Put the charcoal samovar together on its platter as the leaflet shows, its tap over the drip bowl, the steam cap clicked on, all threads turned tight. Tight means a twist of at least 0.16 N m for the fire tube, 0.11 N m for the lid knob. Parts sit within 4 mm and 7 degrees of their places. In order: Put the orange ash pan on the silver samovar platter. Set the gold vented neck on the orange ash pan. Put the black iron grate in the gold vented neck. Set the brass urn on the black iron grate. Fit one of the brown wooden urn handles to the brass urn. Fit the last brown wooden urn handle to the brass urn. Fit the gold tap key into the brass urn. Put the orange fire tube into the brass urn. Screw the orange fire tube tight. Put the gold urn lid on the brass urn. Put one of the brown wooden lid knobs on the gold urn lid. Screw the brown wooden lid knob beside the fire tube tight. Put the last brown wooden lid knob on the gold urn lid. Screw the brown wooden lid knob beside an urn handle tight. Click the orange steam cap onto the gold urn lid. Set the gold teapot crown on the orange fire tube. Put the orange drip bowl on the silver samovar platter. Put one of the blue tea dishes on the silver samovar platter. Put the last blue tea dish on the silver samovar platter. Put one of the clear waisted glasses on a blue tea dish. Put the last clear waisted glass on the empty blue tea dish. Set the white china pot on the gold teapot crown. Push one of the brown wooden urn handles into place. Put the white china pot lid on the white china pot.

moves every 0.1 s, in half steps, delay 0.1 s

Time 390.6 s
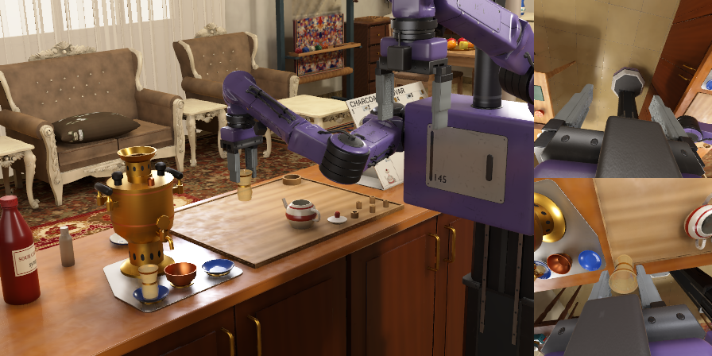C517 R482637702500600500572500569043e536610645 L557569552500600500431500572094e614558589

B455500501
B469500500
B484500501
hold
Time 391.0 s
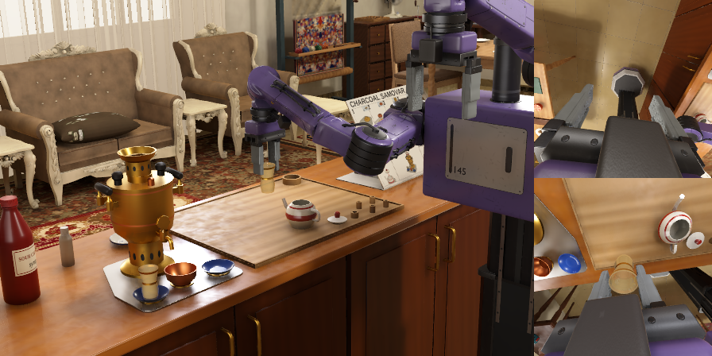C517 R494636714499600499572501570043e550610658 L570569564500600499431500572094e628558602

hold
hold
hold
hold
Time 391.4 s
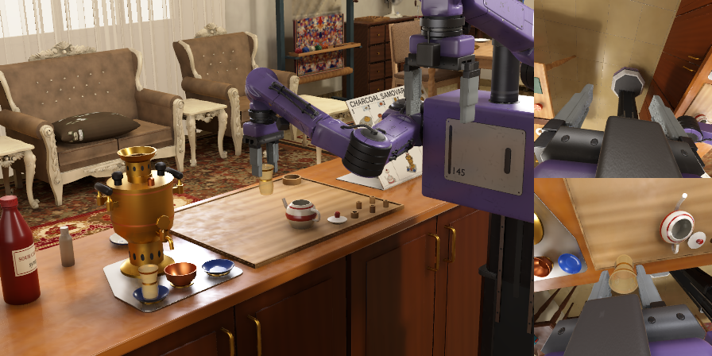C517 R493637712500600500572500570043e551610658 L568570562500600500430500572094e629558602

hold
hold
hold
hold
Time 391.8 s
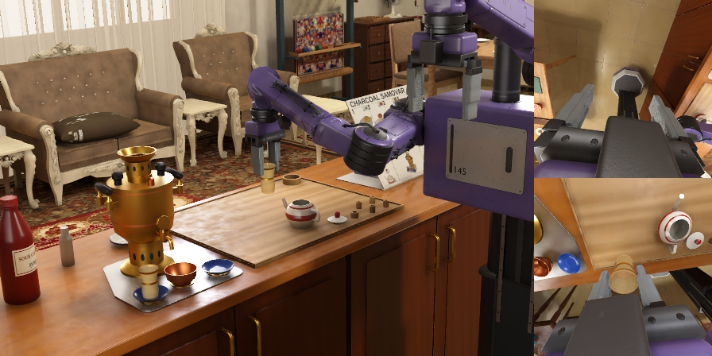C517 R494637713500600500572500570043e551610658 L569569563500600500430500572094e629558602

hold
hold
R491506487e500512500
R475516466e502524500
